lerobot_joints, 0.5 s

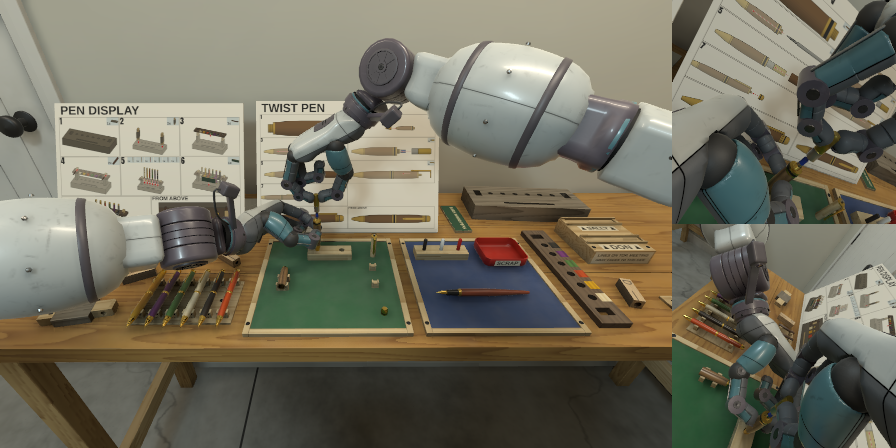R joints 128 30 -82 84 110 -65 -33, 810 39 129, 3 3 -100, 9 100 3, 0, tips 24 45 132, 28 70 135, 9 55 79. L joints 123 53 -101 110 36 -16 131, 809 33 55, 8 -91 -40, -99 -13 10, 0, tips 24 -43 133, 28 -71 136, 9 -56 79. Torso joints 277. Base. Head 0 32. Camera 268 0 421, 84 0 -53, 0 -100 0
{"right_j1.pos": 128.3, "right_j2.pos": 29.8, "right_j3.pos": -82.0, "right_j4.pos": 84.1, "right_j5.pos": 109.9, "right_j6.pos": -65.1, "right_j7.pos": -33.5, "right_grip.pos": 0, "right_thumb_x.pos": 24.3, "right_thumb_y.pos": 44.9, "right_thumb_z.pos": 132.2, "right_index_x.pos": 28.2, "right_index_y.pos": 69.7, "right_index_z.pos": 135.0, "right_middle_x.pos": 8.7, "right_middle_y.pos": 54.8, "right_middle_z.pos": 79.0, "left_j1.pos": 123.1, "left_j2.pos": 53.2, "left_j3.pos": -100.9, "left_j4.pos": 109.9, "left_j5.pos": 36.0, "left_j6.pos": -15.9, "left_j7.pos": 131.1, "left_grip.pos": 0, "left_thumb_x.pos": 24.4, "left_thumb_y.pos": -42.5, "left_thumb_z.pos": 132.7, "left_index_x.pos": 27.6, "left_index_y.pos": -70.6, "left_index_z.pos": 135.7, "left_middle_x.pos": 8.5, "left_middle_y.pos": -56.0, "left_middle_z.pos": 78.9, "t1.pos": 276.9, "forward.pos": 0.0, "left.pos": 0.0, "turn_left.pos": 0.0, "pan.pos": 0.2, "tilt.pos": 32.3}

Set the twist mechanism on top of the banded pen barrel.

{"right_j1.pos": 126.9, "right_j2.pos": 30.2, "right_j3.pos": -81.3, "right_j4.pos": 84.3, "right_j5.pos": 110.1, "right_j6.pos": -63.9, "right_j7.pos": -34.3, "right_grip.pos": 0, "right_thumb_x.pos": 25.3, "right_thumb_y.pos": 51.1, "right_thumb_z.pos": 129.9, "right_index_x.pos": 29.2, "right_index_y.pos": 62.0, "right_index_z.pos": 131.0, "right_middle_x.pos": 8.7, "right_middle_y.pos": 54.8, "right_middle_z.pos": 78.9, "left_j1.pos": 123.3, "left_j2.pos": 53.3, "left_j3.pos": -101.2, "left_j4.pos": 110.0, "left_j5.pos": 36.3, "left_j6.pos": -16.0, "left_j7.pos": 131.0, "left_grip.pos": 0, "left_thumb_x.pos": 30.1, "left_thumb_y.pos": -59.8, "left_thumb_z.pos": 125.5, "left_index_x.pos": 31.7, "left_index_y.pos": -50.6, "left_index_z.pos": 120.8, "left_middle_x.pos": 8.5, "left_middle_y.pos": -55.6, "left_middle_z.pos": 79.5, "t1.pos": 276.9, "forward.pos": 0.0, "left.pos": 0.1, "turn_left.pos": 0.0, "pan.pos": 0.2, "tilt.pos": 32.4}
